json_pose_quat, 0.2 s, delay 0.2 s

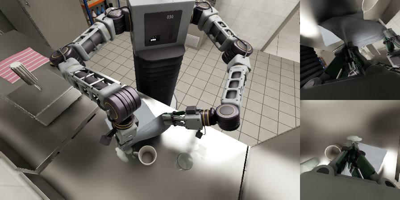R 670 -315 186, 11 -14 -98, -94 -35 -5, 2. L 609 -116 174, -41 -77 -49, 71 -61 35, 2. Camera 847 -264 705, -55 15 -82, 24 97 2
{"right": {"position": [0.670, -0.315, 0.186], "rotation": [0.028, 0.817, -0.569, 0.084], "gripper": 0.002}, "left": {"position": [0.609, -0.116, 0.174], "rotation": [0.342, 0.817, 0.279, -0.370], "gripper": 0.002}}

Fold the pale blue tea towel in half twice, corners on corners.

{"right": {"position": [0.635, -0.328, 0.172], "rotation": [0.024, 0.801, -0.593, 0.082], "gripper": 0.000}, "left": {"position": [0.573, -0.130, 0.163], "rotation": [0.325, 0.851, 0.265, -0.316], "gripper": 0.000}}
